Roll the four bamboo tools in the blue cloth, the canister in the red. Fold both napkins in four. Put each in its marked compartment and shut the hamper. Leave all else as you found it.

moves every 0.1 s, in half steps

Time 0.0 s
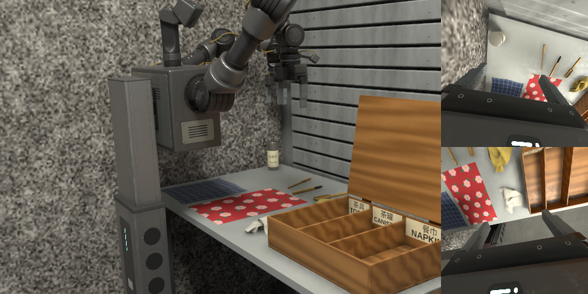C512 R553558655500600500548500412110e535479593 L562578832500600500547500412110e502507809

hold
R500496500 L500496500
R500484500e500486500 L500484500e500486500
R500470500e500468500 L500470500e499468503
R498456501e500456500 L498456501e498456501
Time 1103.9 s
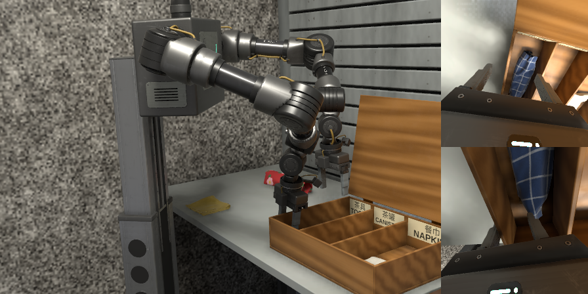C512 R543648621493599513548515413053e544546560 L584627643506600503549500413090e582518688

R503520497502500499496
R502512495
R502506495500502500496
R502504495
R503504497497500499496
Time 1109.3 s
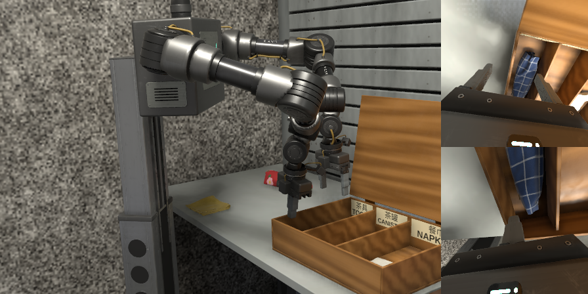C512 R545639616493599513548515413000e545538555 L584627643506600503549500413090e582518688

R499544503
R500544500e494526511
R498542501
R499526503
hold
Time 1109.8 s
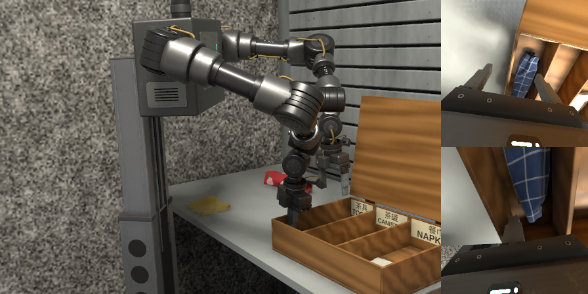C512 R545648617493599513548515413000e543545557 L584627643506600503549500413090e582518688

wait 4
R498500501
R497500503
R496500506
R495500509
R494500511
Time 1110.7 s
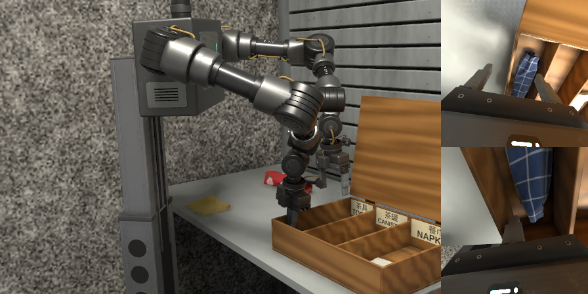C512 R544648618493599513548515413000e543545558 L584627643506600503549500413090e582518688

R494500511
R493500514
R493500514
R491500515
R491500515
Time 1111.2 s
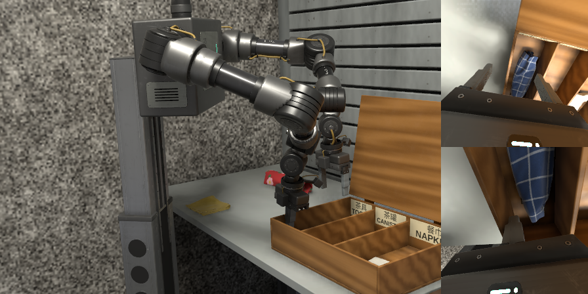C512 R543648620493599513548514413000e543546560 L584627643506600503549500413090e582518688

R491500515
R490500513
R490500513
R492500512
hold
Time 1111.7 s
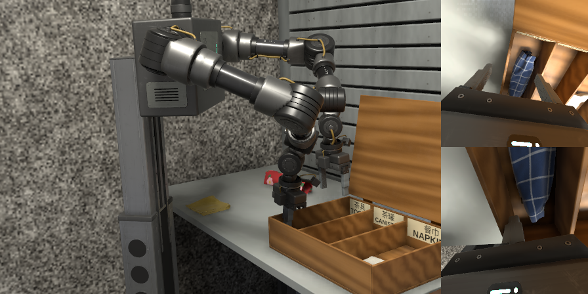C512 R542648622493599513548515413000e543547561 L584627643506600503549500413090e582518688

R494500507
hold
hold
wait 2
R503506497
R508514488
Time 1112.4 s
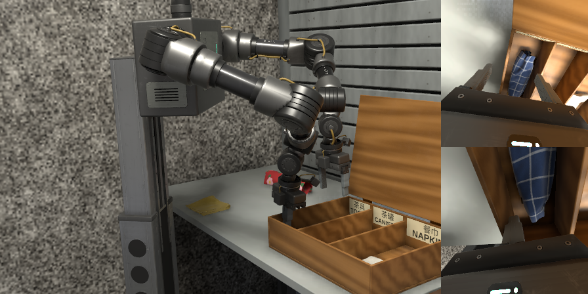C512 R542648623493599513548515413000e543547561 L584627643506600503549500413090e582518688

R511522484
R509524490
R508526492
R505526496
R502518499
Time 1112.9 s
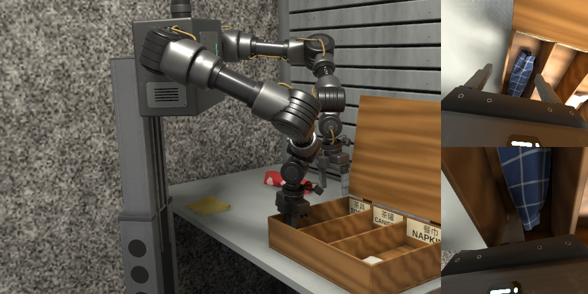C512 R544654620493599513548515413000e542551561 L584627643506600503549500413090e582518688

R500506500
hold
hold
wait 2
R500502500e502498505
R500504500e502498505
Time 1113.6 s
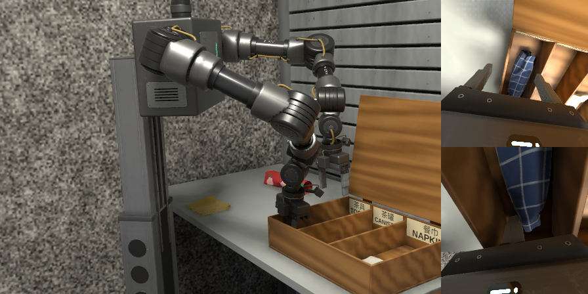C512 R544655620493599513548515413000e541551561 L584627643506600503549500413090e582518688

R501508502
R501510502
R500510500
R500510500
R500510500
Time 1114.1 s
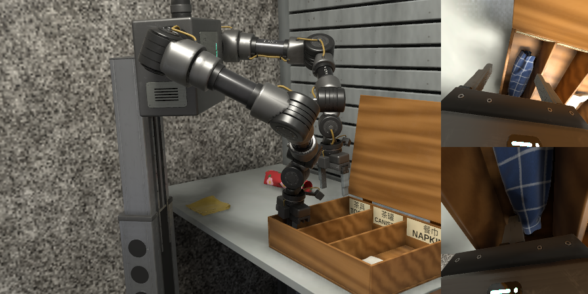C512 R544658620493599513548515413000e541552562 L584627643506600503549500413090e582518688

R500508500
R500506500
R500504500
hold
R500500500
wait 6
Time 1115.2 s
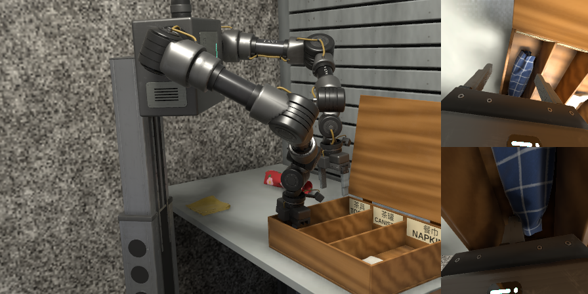C512 R544659620493599513548515413000e541553563 L584627643506600503549500413090e582518688

hold
R503498501
R505498502
R506500504
R506500504
R509500505
